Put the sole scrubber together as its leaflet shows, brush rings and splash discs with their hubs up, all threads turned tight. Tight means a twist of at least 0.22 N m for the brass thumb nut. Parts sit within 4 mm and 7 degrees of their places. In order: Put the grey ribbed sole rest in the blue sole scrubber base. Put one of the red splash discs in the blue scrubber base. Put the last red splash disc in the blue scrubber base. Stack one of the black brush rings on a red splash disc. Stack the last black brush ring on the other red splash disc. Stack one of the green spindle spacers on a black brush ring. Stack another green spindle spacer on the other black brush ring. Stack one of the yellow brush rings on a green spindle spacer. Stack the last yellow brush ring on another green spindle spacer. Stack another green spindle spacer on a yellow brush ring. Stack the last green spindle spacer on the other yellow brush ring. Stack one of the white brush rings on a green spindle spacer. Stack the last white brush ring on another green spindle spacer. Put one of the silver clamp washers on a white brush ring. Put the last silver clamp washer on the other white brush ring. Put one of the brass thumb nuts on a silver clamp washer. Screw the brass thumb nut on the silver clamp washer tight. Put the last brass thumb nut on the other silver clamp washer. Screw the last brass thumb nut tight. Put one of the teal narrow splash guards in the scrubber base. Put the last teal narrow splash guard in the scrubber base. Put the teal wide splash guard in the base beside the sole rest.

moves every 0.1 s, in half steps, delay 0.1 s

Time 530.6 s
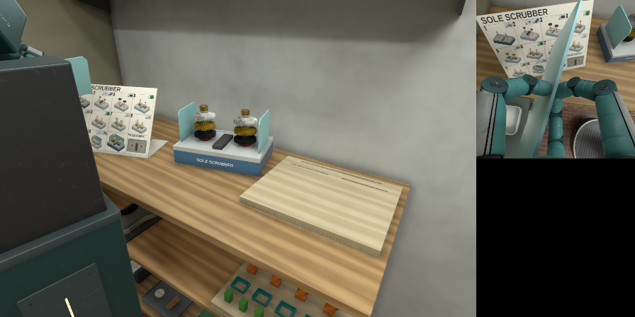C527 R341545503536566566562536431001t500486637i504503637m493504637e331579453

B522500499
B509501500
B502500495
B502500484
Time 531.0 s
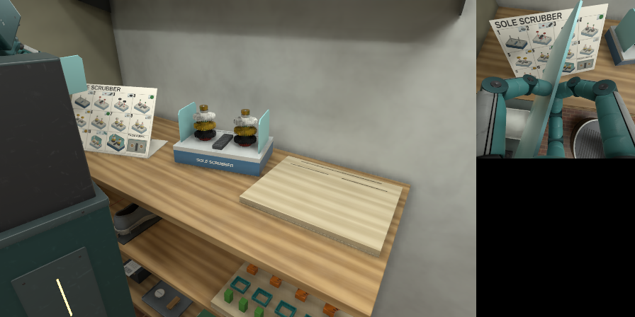C527 R336545509536566566562536431001t500486637i504503637m493504637e327579457

B505500472
R499502506 B507500462
B509500452
R504500500 B511500444
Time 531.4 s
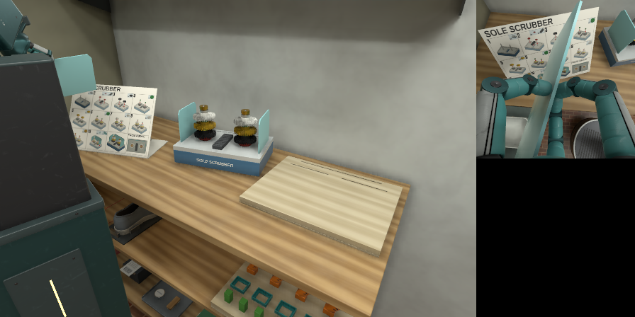C527 R347545515542566563556536425001t500486637i504503637m493504637e335579466

B512500438
R502498500 B513500432
B515499427
B516499423
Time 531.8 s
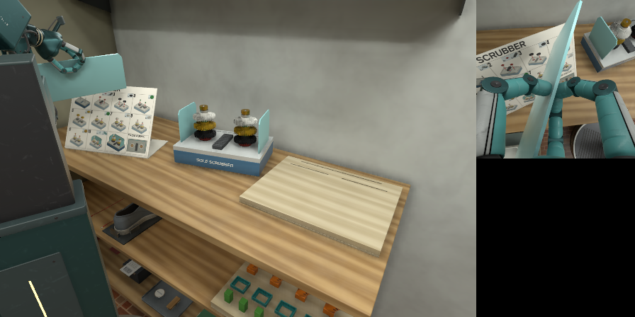C527 R372545526553565554540536416001t500486637i504503637m493504637e351579481

B515499423
B515499423
B515499425
B515499428
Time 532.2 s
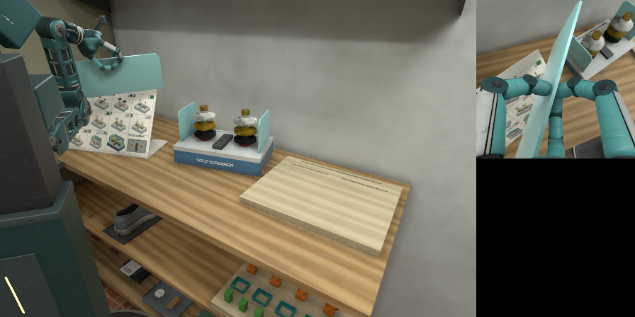C527 R404545532564566539519536409001t500486637i504503637m493504637e373579494

B513499432
B512499438
B511500446
B509500455
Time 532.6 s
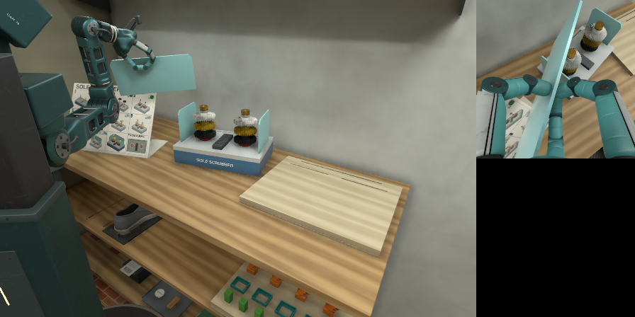C527 R432545532571566526500536407001t500486637i504503637m493504637e393579500

B507500464
R496498498 B505500474
B503500486
R496498498
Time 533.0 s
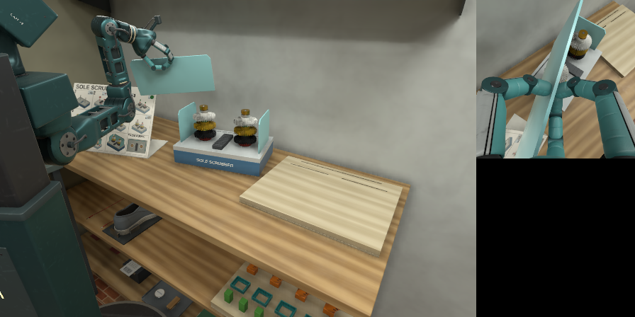C527 R446545529573566518491536407001t500486637i504503637m493504637e402579501

hold
R497498500
hold
hold
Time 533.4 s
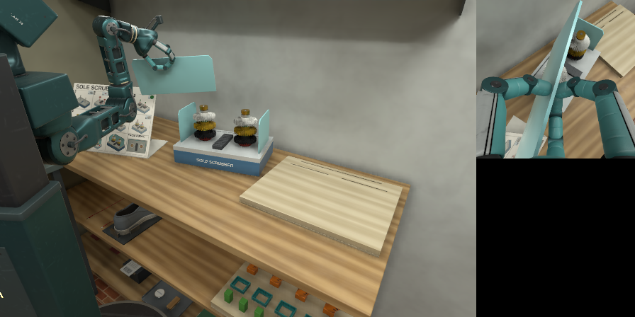C527 R446545529573566518491536407001t500486637i504503637m493504637e401579501

R516504510498502501500
R537508522498506504500
R558514535497508505500
R571518547495510507500
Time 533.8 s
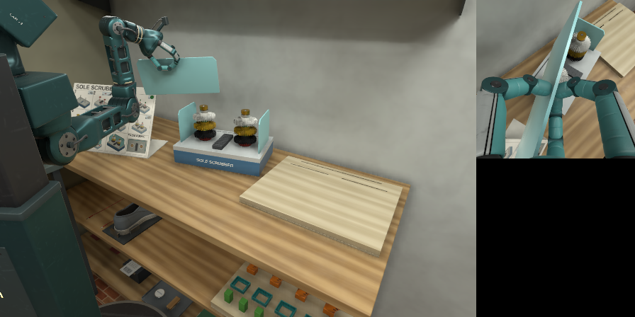C527 R453547534572568514487534407001t500486637i504503637m493504637e407579500

R576522553495512507500
R575524555495512507500
R572530554495512507500
R571538553494512505500
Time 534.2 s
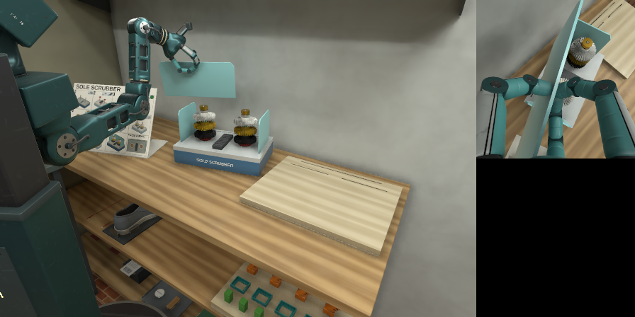C527 R469553545569573503475528407001t500486637i504503637m493504637e415574498

R570550543491508505500
R567560530485506504500
R564568517484506503500
R559572508481504503500
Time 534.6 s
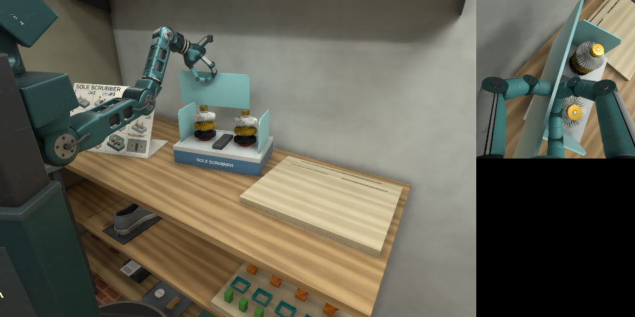C527 R484566552566575490468516407001t500486637i504503637m493504637e421570496

R554574502480500504500
R546570498480498504500
R530556498487498503500
R514538498493500501500
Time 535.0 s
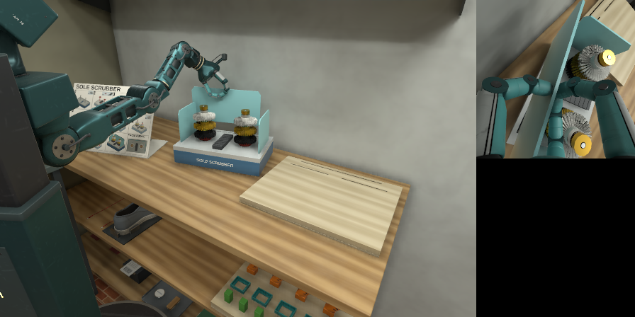C527 R494582552563575479467501405001t500486637i504503637m493504637e426568493

R503518500
hold
hold
R499498498
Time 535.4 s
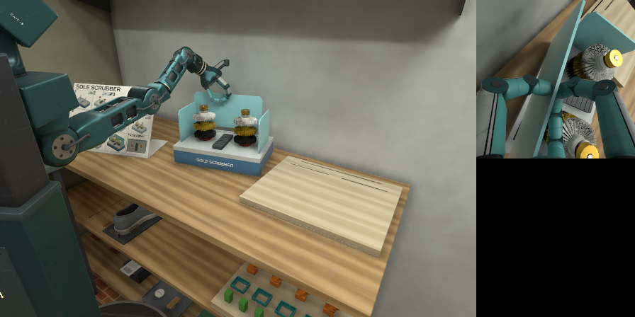C527 R495584552563574478467500406001t500486637i504503637m493504637e426569493

hold
hold
hold
R497500497500504503500
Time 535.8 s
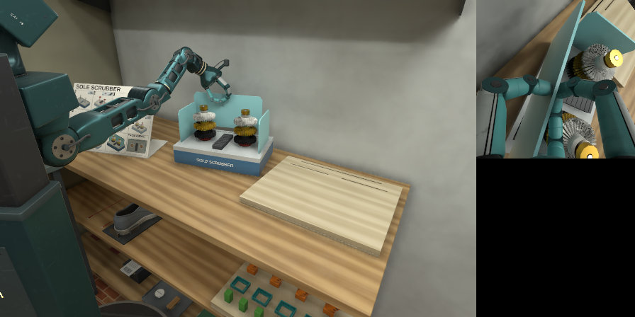C527 R495585551563574478467500406001t500486637i504503637m493504637e426569494

R493504495500506503500
R493506495498506501500
R495508497498506501500
R499506496498506501500
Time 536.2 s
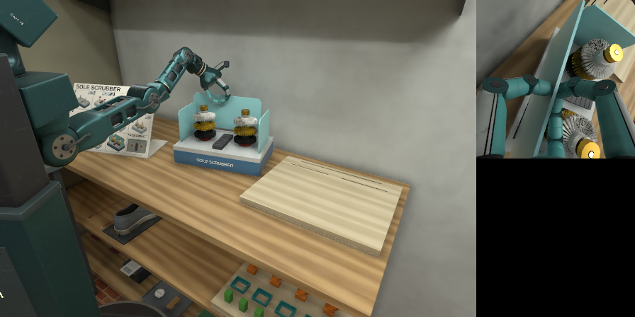C527 R494586551561575475463499407001t500486637i504503637m493504637e425567494

R502508496
R503508497
R505508496
R506504495
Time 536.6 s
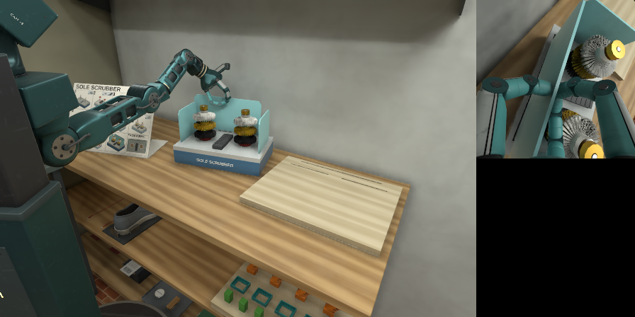C527 R494588550560575474462498408001t500486637i504503637m493504637e426568494

R506502492
R508500491
R509500492
R508502494
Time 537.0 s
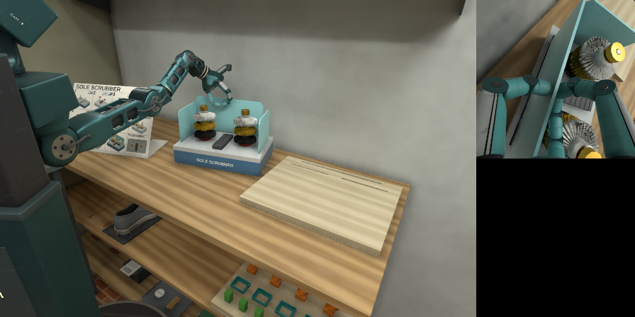C527 R496589548560575474462498408001t500486637i504503637m493504637e427571493

R508502494
R509502495
R509502498
R510502499499500498500
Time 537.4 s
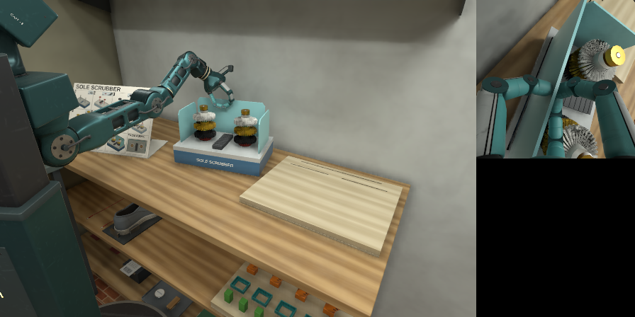C527 R498589547560575474462498408001t500486637i504503637m493504637e428571493

R510504499
R510506502500500497500
R511508504
R510512502499500498500
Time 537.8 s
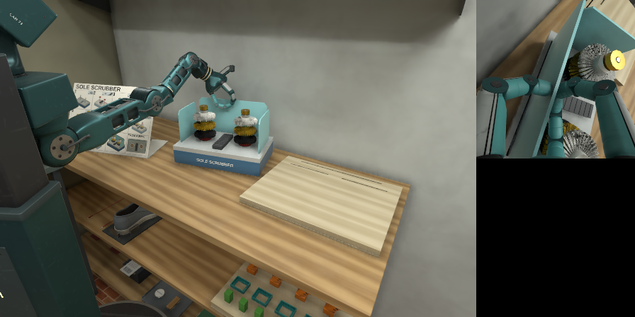C527 R500589548562574473462499408001t500486637i504503637m493504637e428569492

R504516502497500497500
R501500502500500500500
hold
hold
